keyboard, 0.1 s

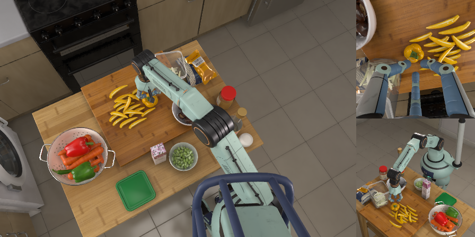R -80 1167 530, 0 100 0, -97 0 25, 24, tips 0 -20 147, 17 10 147, -17 10 147. Camera 1294, 4 94 33, 100 -4 0

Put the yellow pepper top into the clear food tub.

> f9
